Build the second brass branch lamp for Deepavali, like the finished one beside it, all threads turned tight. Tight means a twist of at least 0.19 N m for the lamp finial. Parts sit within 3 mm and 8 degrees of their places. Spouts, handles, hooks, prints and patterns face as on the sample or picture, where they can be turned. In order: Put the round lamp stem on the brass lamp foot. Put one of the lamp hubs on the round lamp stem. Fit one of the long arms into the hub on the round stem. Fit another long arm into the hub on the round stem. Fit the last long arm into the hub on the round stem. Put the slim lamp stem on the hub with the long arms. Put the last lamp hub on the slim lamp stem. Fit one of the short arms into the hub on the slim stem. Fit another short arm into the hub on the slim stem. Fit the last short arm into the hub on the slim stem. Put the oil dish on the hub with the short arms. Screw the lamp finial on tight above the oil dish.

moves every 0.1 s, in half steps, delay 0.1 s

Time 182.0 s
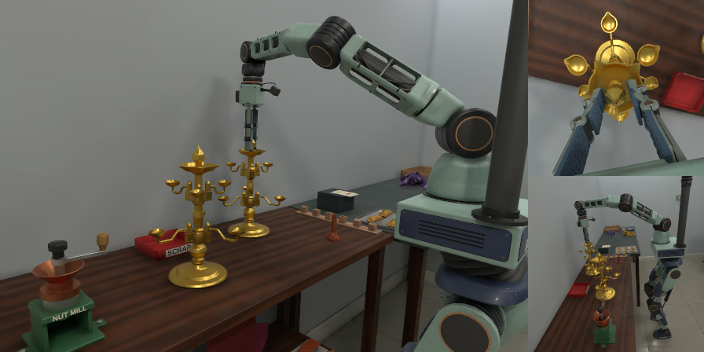C510 R489528560500600500487500401036e536460486

R500500500501402502500
R500500500500398500500
R501500502500422500500
R500500500500462500500
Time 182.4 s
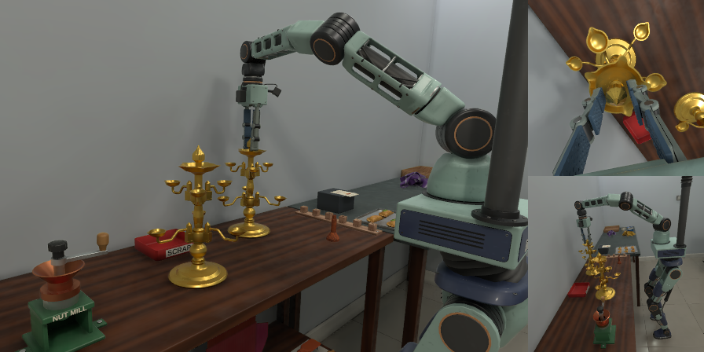C510 R489528560500600500556500417036e539458487

hold
R499500498500500500500
R500500500500500500463
hold
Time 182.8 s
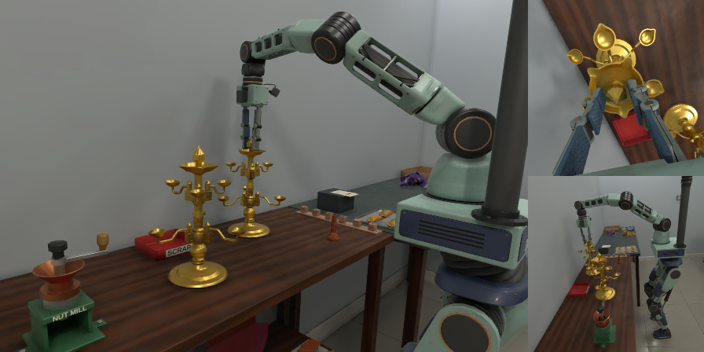C510 R489528560500600500563500423036e539457488

hold
hold
hold
hold
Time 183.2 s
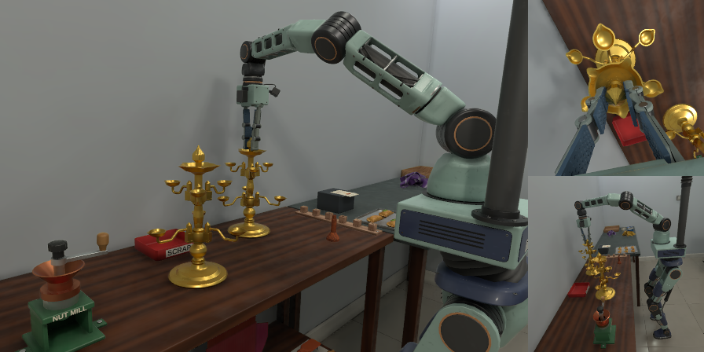C510 R489528560500600500563500423026e539457488

R499500503500524500500
R499500503500564500500
R499500503500570500500
R500500500500540500500
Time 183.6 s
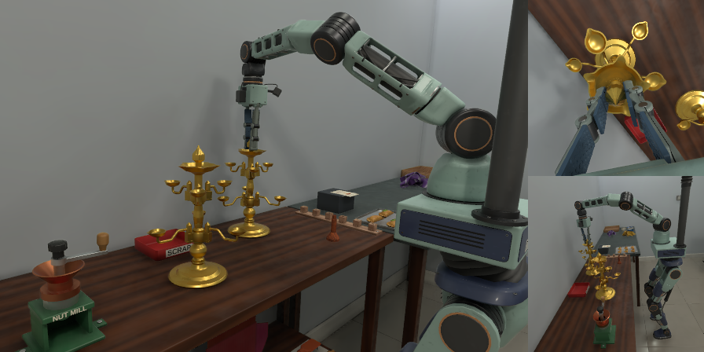C510 R489528560500600500541500409026e539458487

hold
R498500501
hold
hold
R498500501500504500511
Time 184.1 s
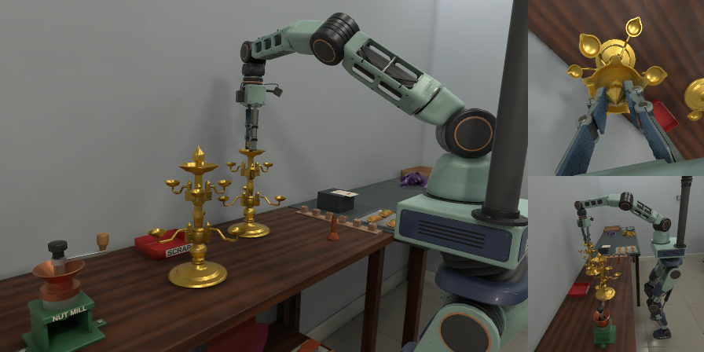C510 R489528560500600500532500405026e538458487

hold
hold
hold
R502494499
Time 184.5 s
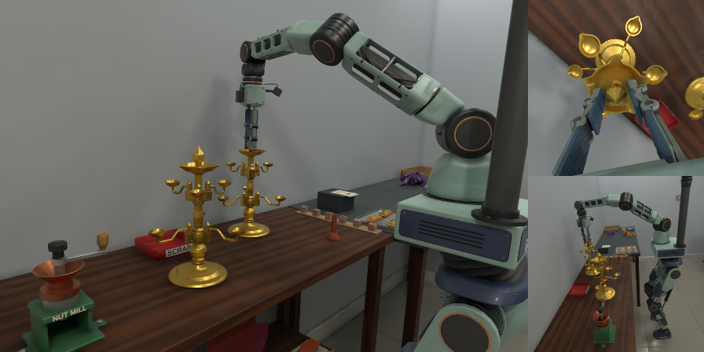C510 R489528560500600500531500405037e538458487

R502482499e498500496
R500462500
R500444500
R510434493500500500540
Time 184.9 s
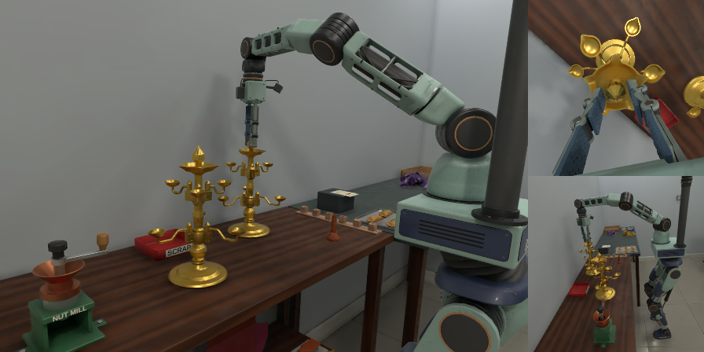C510 R489524560500600500530500405037e538458487

R528440479500500500540
R546452461500500500540
R564466446500500500540
R574478440500500500532
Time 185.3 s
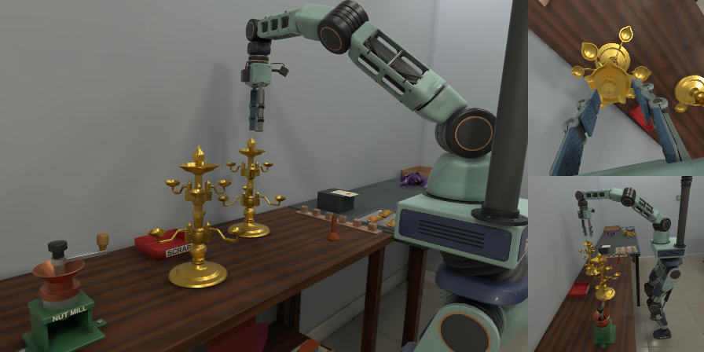C510 R494511556500600500530500405058e543450482

R579486436e553440421
R575490437e554450429
R571494441
R558496453
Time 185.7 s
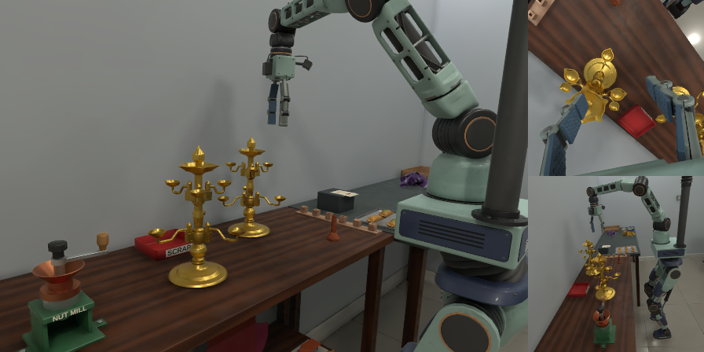C510 R511507542499600501530501405090e555436465

R539498468
R519500483
R508500494
hold
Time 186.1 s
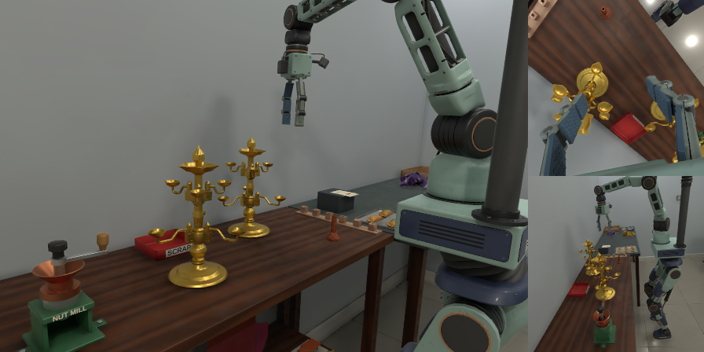C510 R520507535499600500530501405090e565430459

hold
hold
R503488501
R511476506
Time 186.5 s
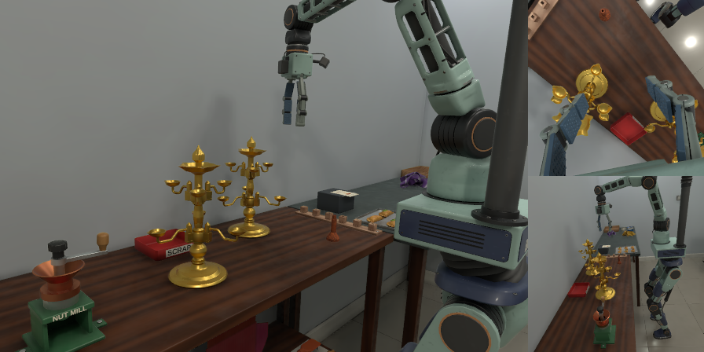C510 R520507535500600500530500405090e565430459

R537476521
R562484539
R577496552
R580506559
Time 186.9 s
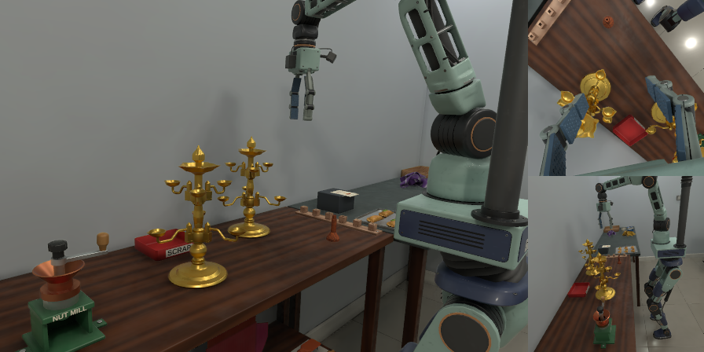C510 R528502539500600500530500405090e569428461

R579514562
R570518557
R550518542e492504523
R527514523
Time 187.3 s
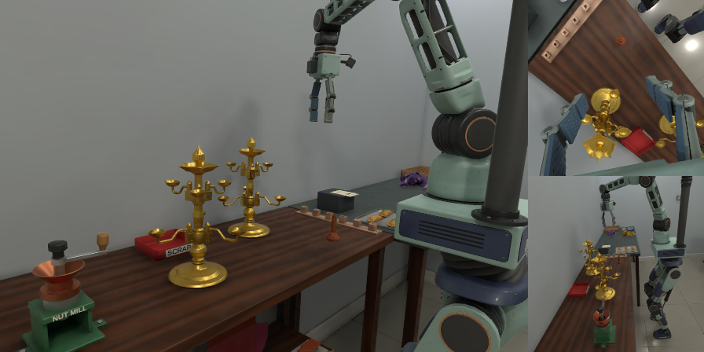C510 R545505552499600500530500405090e571427469

R513508510
hold
R500500500
hold
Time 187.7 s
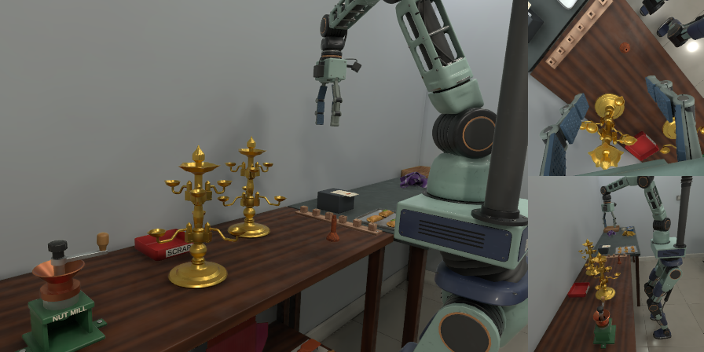C510 R549507555500600500530500405090e570427471

hold
hold
hold
hold
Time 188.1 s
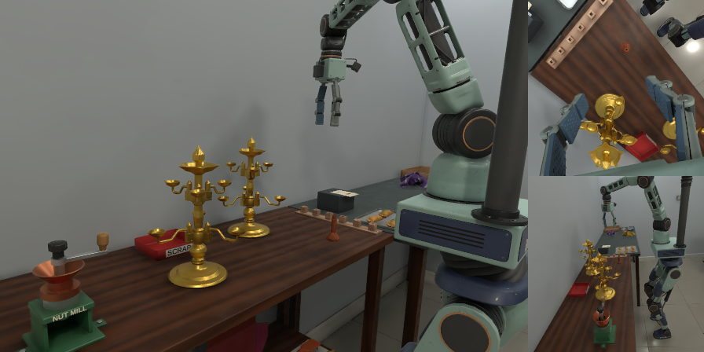C510 R549507555500600500530500405090e570427470

hold
hold
hold
hold
